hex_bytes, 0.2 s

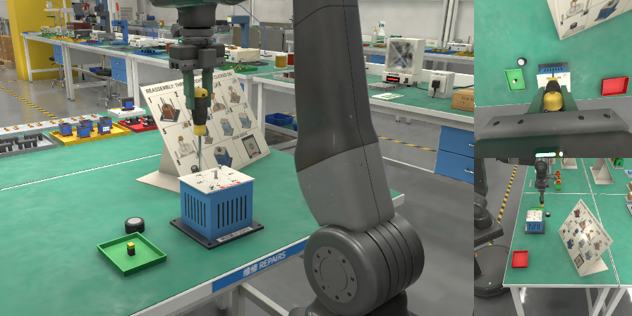R -80 200 949, 0 100 0, 77 0 63, 31. Base. Camera 469, 0 32 95, 100 -1 0

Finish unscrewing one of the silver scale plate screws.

8197FE7BE800800800CE0800800800
